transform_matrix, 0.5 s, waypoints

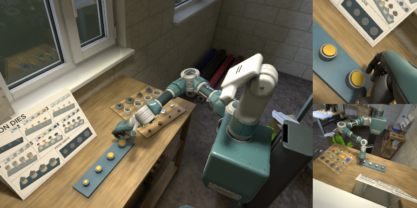R 529 -50 43, 0 1 -100, 99 16 0, 19, tips 17 23 106, 17 71 107, 6 43 74, -10 40 66, -21 39 59. Base. Camera 118 525 889, 30 -70 -65, -90 -44 6
matrix: -0.156 0.988 0.000 0.529 0.988 0.156 0.006 -0.050 0.006 0.001 -1.000 0.043; gripper: 0.019; thumb: 0.017 0.023 0.106; index: 0.017 0.071 0.107; middle: 0.006 0.043 0.074; ring: -0.010 0.040 0.066; little: -0.021 0.039 0.059
base: 0.000 0.000 0.000

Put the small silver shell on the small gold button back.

matrix: -0.160 0.987 0.000 0.506 0.987 0.160 0.006 -0.162 0.006 0.001 -1.000 0.056; gripper: 0.014; thumb: 0.017 0.027 0.106; index: 0.018 0.064 0.106; middle: 0.006 0.044 0.071; ring: -0.010 0.040 0.064; little: -0.021 0.039 0.058
base: 0.000 0.001 -0.001
